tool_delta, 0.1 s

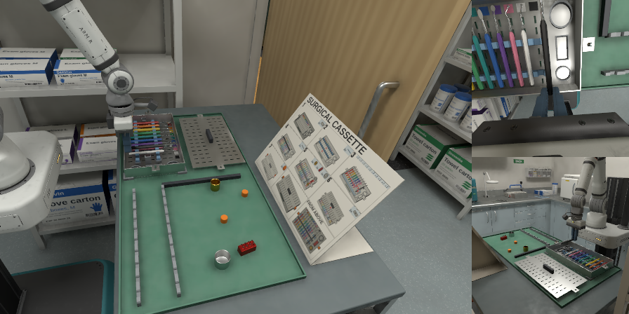R -284 557 750, 0 100 -1, 29 -1 -96, 8. Base. Camera 640, 6 60 80, 100 -10 0

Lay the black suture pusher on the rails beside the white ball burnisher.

R502481525501500500492 B500500500
